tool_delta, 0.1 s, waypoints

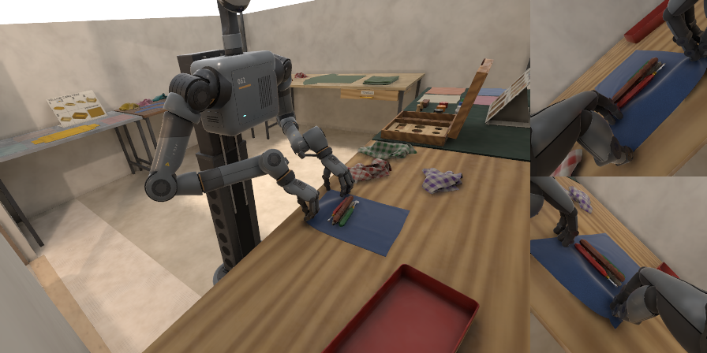R 89 545 728, 4 100 -2, 89 -4 -46, 0, tips 15 44 123, 24 50 125, 6 51 126, -13 47 121. L 216 561 882, 2 100 -4, -68 4 73, 52, tips 16 -12 124, 27 -81 125, 6 -81 125, -16 -81 121. Base. Camera 1379, -5 47 88, 99 11 0

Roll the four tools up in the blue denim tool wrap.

R500500501501500500501t505525489i499485493m500490494r500500500 L500500503500500502487t501492500i499509500m500509500r501509500
